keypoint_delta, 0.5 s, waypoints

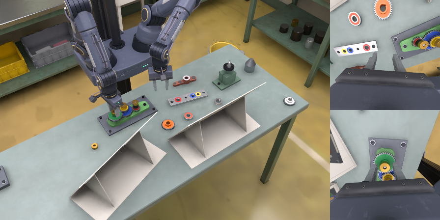R -278 1158 1010, 0 100 0, -67 0 74, 45. L -51 1108 1116, 0 100 0, -100 0 -9, 45. Base. Camera 2091, -2 75 66, 100 3 0

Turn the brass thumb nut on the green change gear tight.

R500499500518499566482500431 L500500500 B500500500
